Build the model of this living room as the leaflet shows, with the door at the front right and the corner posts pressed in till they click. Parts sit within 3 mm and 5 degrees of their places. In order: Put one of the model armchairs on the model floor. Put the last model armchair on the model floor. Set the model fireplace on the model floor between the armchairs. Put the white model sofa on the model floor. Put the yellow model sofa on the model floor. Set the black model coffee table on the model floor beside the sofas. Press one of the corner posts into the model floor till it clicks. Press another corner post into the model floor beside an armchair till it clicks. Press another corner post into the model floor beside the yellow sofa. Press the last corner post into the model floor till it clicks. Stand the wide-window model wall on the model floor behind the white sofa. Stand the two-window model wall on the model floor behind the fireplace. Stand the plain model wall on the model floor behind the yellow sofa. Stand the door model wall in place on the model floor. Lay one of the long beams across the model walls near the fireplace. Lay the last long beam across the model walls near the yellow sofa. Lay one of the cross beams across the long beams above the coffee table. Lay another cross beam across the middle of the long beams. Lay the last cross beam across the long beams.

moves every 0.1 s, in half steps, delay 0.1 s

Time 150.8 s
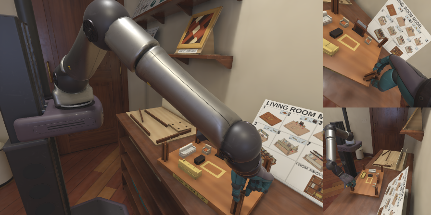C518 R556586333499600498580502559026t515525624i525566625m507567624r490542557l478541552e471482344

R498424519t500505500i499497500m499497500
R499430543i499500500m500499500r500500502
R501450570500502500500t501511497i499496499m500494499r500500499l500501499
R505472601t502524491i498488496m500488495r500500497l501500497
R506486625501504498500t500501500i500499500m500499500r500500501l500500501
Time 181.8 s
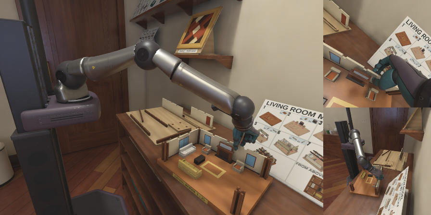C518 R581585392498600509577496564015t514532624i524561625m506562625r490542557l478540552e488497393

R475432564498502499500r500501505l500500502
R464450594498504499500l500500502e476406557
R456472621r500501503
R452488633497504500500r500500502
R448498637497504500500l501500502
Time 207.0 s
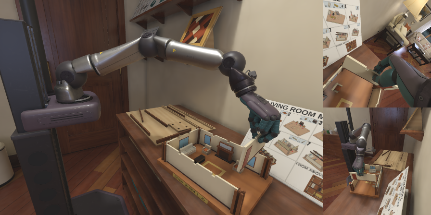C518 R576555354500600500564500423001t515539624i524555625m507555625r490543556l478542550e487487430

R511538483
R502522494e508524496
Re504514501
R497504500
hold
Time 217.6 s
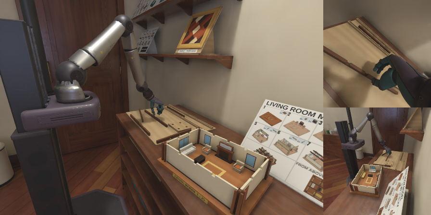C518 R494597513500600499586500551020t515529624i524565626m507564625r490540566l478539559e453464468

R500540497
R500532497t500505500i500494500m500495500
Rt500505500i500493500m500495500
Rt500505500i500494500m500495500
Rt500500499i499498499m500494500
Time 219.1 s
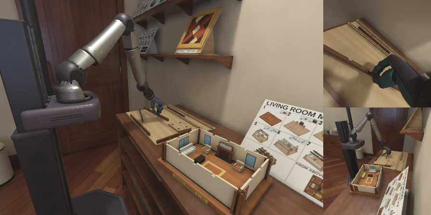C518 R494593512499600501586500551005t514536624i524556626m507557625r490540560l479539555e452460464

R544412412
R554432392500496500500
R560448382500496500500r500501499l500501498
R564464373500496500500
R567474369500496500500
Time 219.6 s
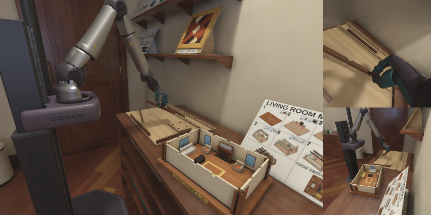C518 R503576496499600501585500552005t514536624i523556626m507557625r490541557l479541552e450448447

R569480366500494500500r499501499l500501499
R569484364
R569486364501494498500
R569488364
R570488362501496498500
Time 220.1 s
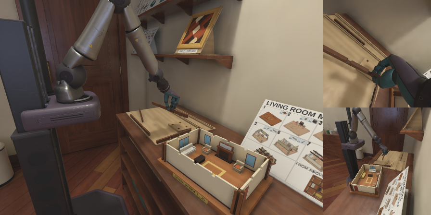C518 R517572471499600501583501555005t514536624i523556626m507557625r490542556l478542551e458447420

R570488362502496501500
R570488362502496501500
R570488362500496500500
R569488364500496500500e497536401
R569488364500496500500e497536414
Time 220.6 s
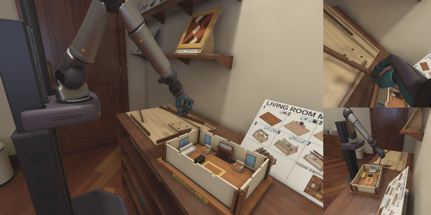C518 R531570444499600502581500558005t514536624i523556626m507557625r490542556l478542551e460453394

R568488365500496500500
R568488365501496498500
R568488365501494498500
R568490365
R567494367500496500500
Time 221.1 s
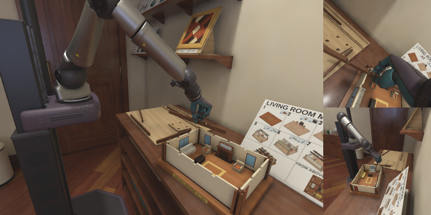C518 R545568418499600502580500561005t514536624i523556626m507557625r490542556l478542551e460461378

R563498371498496499500
R561506377498496499500
R557516385498496499500
R548530403
R535542426
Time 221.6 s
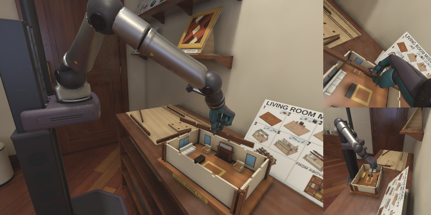C518 R558569393499600502578500563005t514536624i523556626m507557625r490542556l478542551e463473369

R520542455
R509534476
R502520491
R498510499
R499504502
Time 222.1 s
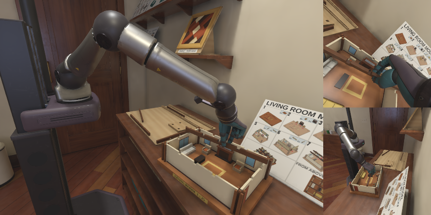C518 R563576383499600501577500563005t514536624i523556626m507557625r490542556l478542551e467483365

hold
R499498502500498500500
hold
hold
hold
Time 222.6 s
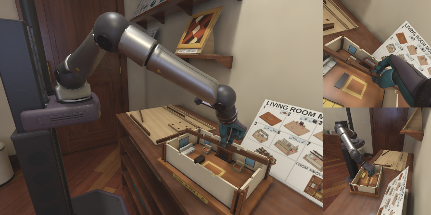C518 R564577383499600501577500564005t514536624i523556626m507557625r490542556l478542551e467483365

hold
hold
R496498502
R495498503
hold
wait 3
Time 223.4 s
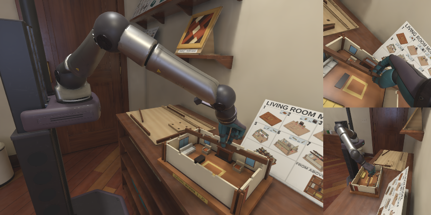C518 R563577383499600501577500564005t514536624i523556626m507557625r490542556l478542551e467483365

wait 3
R499498502502502501500
R499500502503504500500
R499502502503506500500
R497504500503508500500t503514496i499493498r500501500
R497506500504508501500
R498508499504508501500
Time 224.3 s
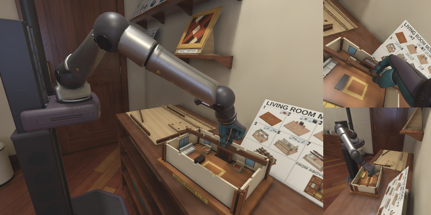C518 R563577383499600503579499562005t514536624i524556626m507557625r490543556l478542551e467483365

R498512499
R498514499
R497516500
R497514500
R497510500
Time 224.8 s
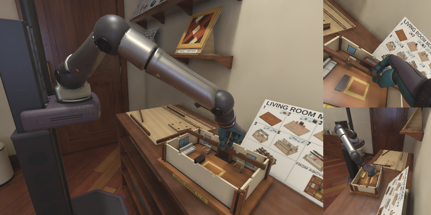C518 R563580383498600505581499559005t515536624i524556626m507557625r490543556l478542551e468485364

hold
hold
hold
Rt501510497i499494498m499495498
R499500502t500503499i500498499m500498499
Rt500499500i500501500m500501500
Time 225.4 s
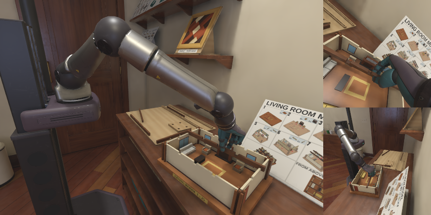C518 R563581383498600505581499559005t515536625i524556626m507557625r490543556l478542551e468486364

R499498502t500497500i500504500m500503500
R496488502t500496500i500505500m500505500
R495472503t501493499i499509499m500508500r500498503l500498504
R486446512t501496500i499506499m500504500r500497504l500499503
R475428526r500498506l501498506
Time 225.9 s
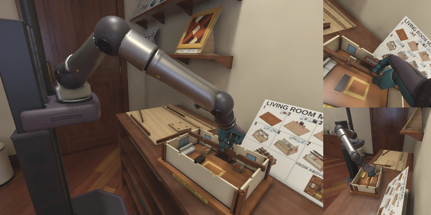C518 R563580383498600505581499559016t514531624i524562626m507563625r490542557l478541551e468485364

R453428550498502499500
R432442571498504499500i500499500l500500503
R416466587r500500502l500500502
R408486598500504500500r500500502
R404502603500504500500r500500502l501499502
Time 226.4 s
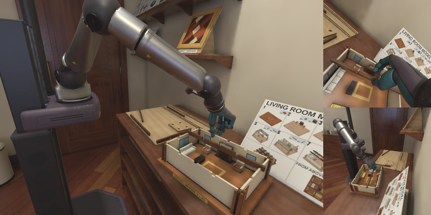C518 R556569391499600504581498558020t515529625i523565625m507564625r490540563l478540557e460470367

R401512603r500500502
R400518605498504499500
R400522605
R399522606498504499500
R399524606
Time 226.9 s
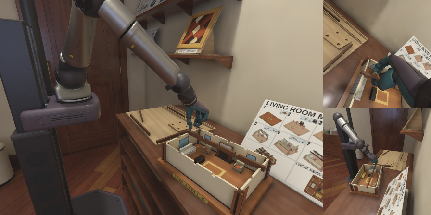C518 R536571413500600503583498556020t515529625i523564625m507564625r490540566l479539559e454460373

R400524605499504502500
R400524605499504502500
R400524605497504500500
R400524605498504499500
R400524605498504499500
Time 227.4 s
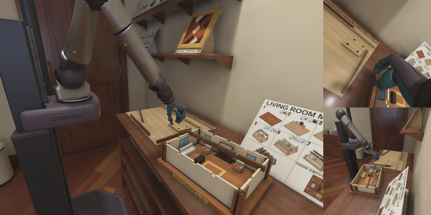C518 R517576434500600503584499554020t515529625i523564625m507564625r490540566l479539559e454454382

R400524605e531494570
R400524605499504502500e538500575
R401526603497504500500e543508582
R401526603e548514588
R401526600498504499500
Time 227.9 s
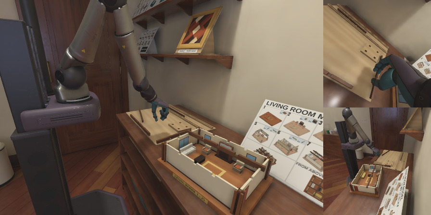C518 R497581455500600502586499551020t515529625i523564625m507564625r490540566l479539559e460453397

R404526600
R406528597500504500500
R410532592
R415536586497504500500e549556612
R428540573
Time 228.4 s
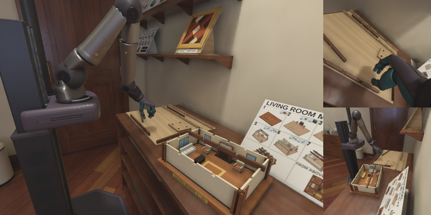C518 R481586473500600501587499549020t515529625i523564625m507564625r490540566l479539559e470458417

R441540558
R463536537
R478528518
R489518507
R496510502
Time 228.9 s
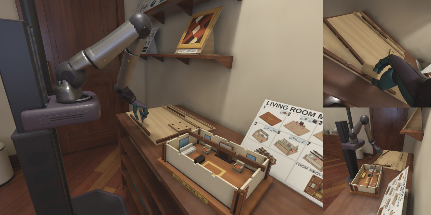C518 R469593485500600500588500548020t515529625i523564625m507564625r490540566l479539559e477469433

hold
hold
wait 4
R501500496
hold
hold
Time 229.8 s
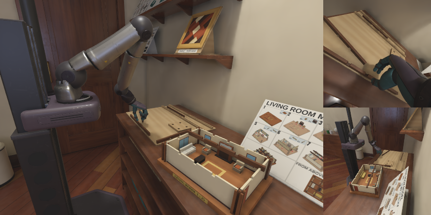C518 R468595486500600500588500548020t515529625i523564625m507564625r490540566l479539559e478471434

hold
hold
R500510497
R499520494
R499536494
R500542497t500506500i500496500m500495500
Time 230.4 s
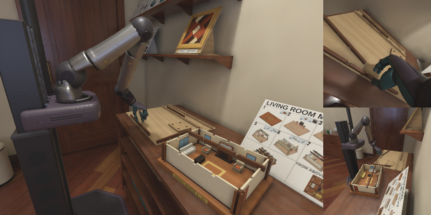C518 R468597485500600500588500548020t515529625i523564625m507564625r490540566l479539559e479472434

R498542499
R498532499t500506500i500495500m500495500
R498520499t500506500i500495500m500495500
Rt500505500i500495500m500495500
Rt500501500i500495500m499500500
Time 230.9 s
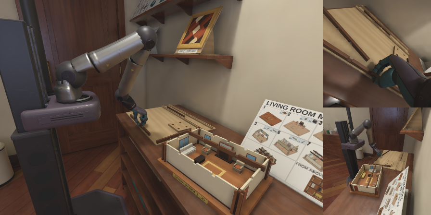C518 R468604485500600500588500548008t515535625i524559625m507558625r490540566l479539559e483480436

Rt500506498i500498499m499498499
Rt501511496i499497498m499496497r500500498l500501498
R500498497t501515494i498495497m500493496r500500497l501500497
R500486497502500501500t501513495i498494498m500493497l501500497
R500470497504500501500i499493498r500500497l501500497e493474477
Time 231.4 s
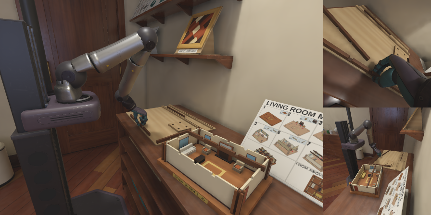C518 R468604485500600500588500548005t515537624i524558625m506558625r490540564l479539558e483481437

R500442497r500500497e475442467
R502416494l500500498e454412459
R511398483t501513496r500500497l500500498e430384443
R519392469e412372428
R535400446500498500500r500501497l500501498e400376411
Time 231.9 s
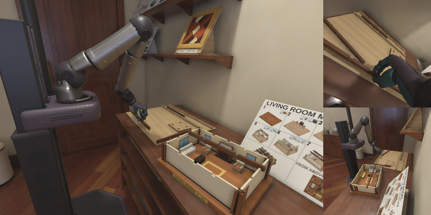C518 R469593484500600501588499548005t515537624i524558625m506557625r490540560l479539554e477469430

R548412429e394390402
R560430410499496502500e398412397
R568444398500494500500r500501499l500501499e407434399
R574460390500494500500e423456401
R577472383500494500500e437474402
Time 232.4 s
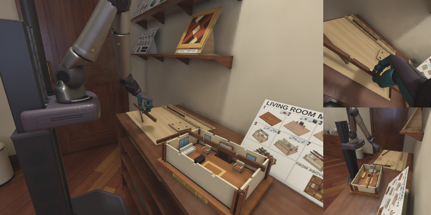C518 R479577471500600501587500549005t515537624i524558625m506557625r490541557l478541552e458448411

R580480379500494500500r499501499l500501499e450490402
R581484378e459502404
R582486379500494500500e465510406
R582488379e469516410
R582488379500494500500
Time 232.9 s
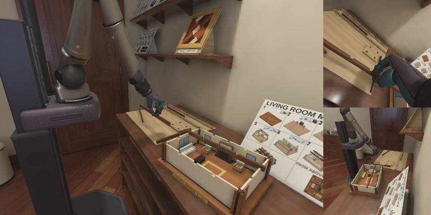C518 R495572449499600502585500553005t515537624i524558625m506557625r490542556l478542551e448445392

R582488376
R581490378500494500500
R581490378498494499500
R582488379498494499500
R582488379
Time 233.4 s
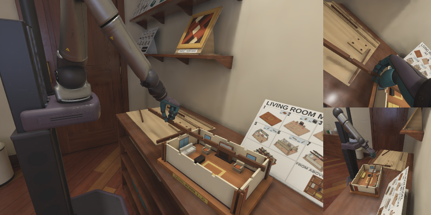C518 R510570427499600502583500556005t515537624i524558625m506557625r490542556l478542551e444450376

R582488379500496500500
R581488381500494500500
R581490381500494500500
R580492382500494500500
R579496384498494499500
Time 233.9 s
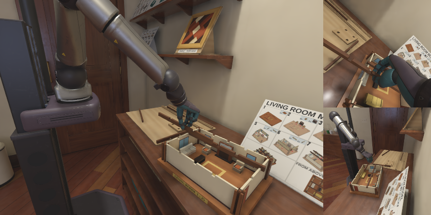C518 R528568402499600502580500559005t515537624i524558625m506557625r490542556l478542551e444458366

R576500387
R572508392498496499500
R568516401500496500500
R556530416500496500500
R541540438i498492497r500501500
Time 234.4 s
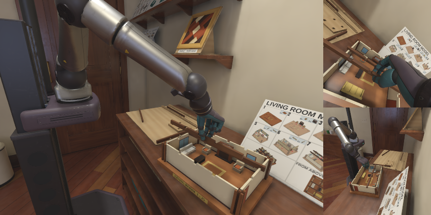C518 R544569380499600501578500562005t515537624i524558625m506557625r490542556l478542551e450470359

R524540463
R511532483
R502520494
hold
hold
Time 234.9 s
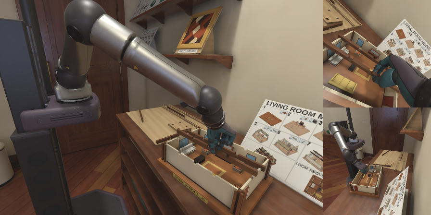C518 R549576371499600502578500563005t515537624i523557625m506557625r490543556l478542551e455479356

R499500502
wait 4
R496498502
hold
hold
R498498503
hold
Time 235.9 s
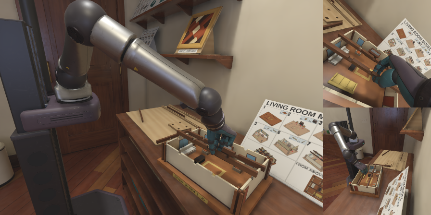C518 R549577372499600501578500563005t515537624i523557625m506557625r490543556l478542551e455479356

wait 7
R498500499501496498500
R497504498502494494500
R497510498
R497512498
R497514500
